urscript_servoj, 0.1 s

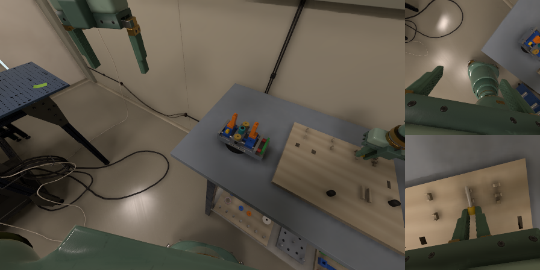R joints 89 67 -95 78 103 -77 59, 542 -508 52, 19 -8 -98, -39 -92 0, 12. L joints 145 50 -112 104 162 -120 92, 444 259 358, 0 0 -100, 0 -100 0, 110. Torso joints 284. Base. Camera 162 14 513, 61 12 -78, 19 -98 0
servoj([1.5538, 1.1734, -1.6626, 1.3700, 1.7954, -1.3355, 1.0233]) # right
rq_move(226) # right
servoj([2.5304, 0.8676, -1.9462, 1.8124, 2.8227, -2.1010, 1.6010]) # left
rq_move(0) # left
set_torso([0.284])
set_base([0.000, 0.000, 0.0000])

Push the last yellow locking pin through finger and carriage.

servoj([1.5705, 1.1816, -1.6558, 1.3808, 1.8089, -1.3658, 1.0333]) # right
rq_move(254) # right
set_base([0.000, 0.000, -0.0002])
